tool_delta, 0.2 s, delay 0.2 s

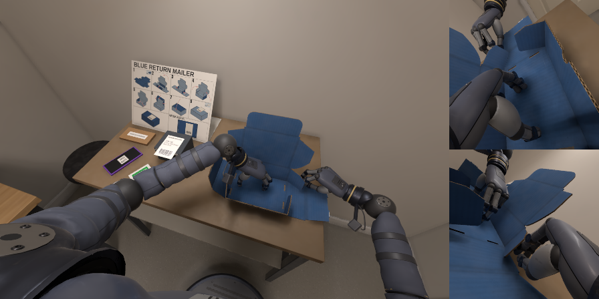R 293 583 355, -48 74 46, -54 -67 52, 0, tips 15 40 120, 25 50 126, 4 50 125, -10 44 55, -22 42 50. L 105 597 346, 1 100 1, -99 1 11, 74, tips 15 0 124, 23 -89 125, 6 -89 125, -10 -41 64, -21 -40 58. Base. Head 17 49. Camera 614, 0 75 66, 100 0 0

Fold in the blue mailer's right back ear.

R540534513503481502500t505528486i495485492m499485490r500498503l501498503 L501504517499501500497t500496500i500499500m500500501l500501501 B500500500
